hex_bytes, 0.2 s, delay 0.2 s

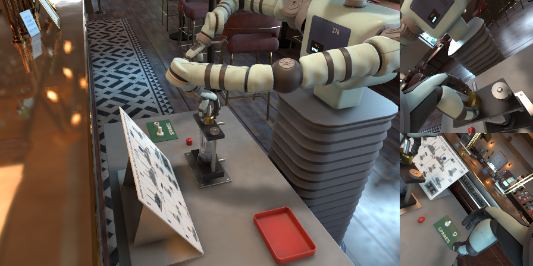R -20 487 1146, 0 100 0, -89 0 -47, 38, tips 13 14 105, 20 65 105, 6 65 106. L 35 529 873, 0 100 0, -77 0 -63, 30, tips 13 -18 104, 20 -60 105, 5 -61 105. Base. Camera 750, 1 56 83, 100 -1 0

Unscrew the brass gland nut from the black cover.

8008008008008008008438008008008008008008008008008047F78007FD7FF340D3D7FC7E97F380380D7FE800800800800800800
